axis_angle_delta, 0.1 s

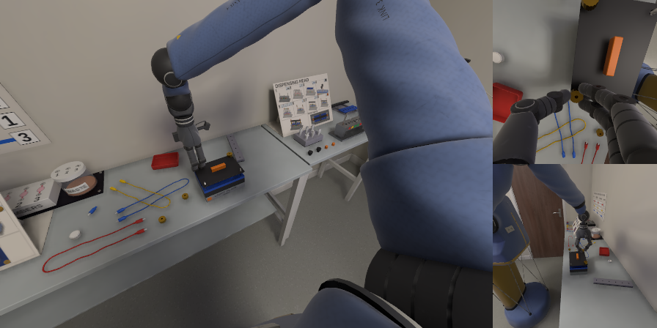R 709 -63 119, 0 0 -100, -99 -17 0, 13, tips 0 -19 176, 15 16 177, -15 17 178. Base. Camera 134 -38 591, 69 -29 -66, -39 -92 0

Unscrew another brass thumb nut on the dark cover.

position: -0.1 0.2 0.1; rotation: 0.00 0.00 1.00 24.5; gripper: 0.0; thumb: 0.0 1.1 -0.4; index: 0.0 -0.5 -0.2; middle: 0.0 -0.8 -0.3
base: 0.0 0.0 0.0
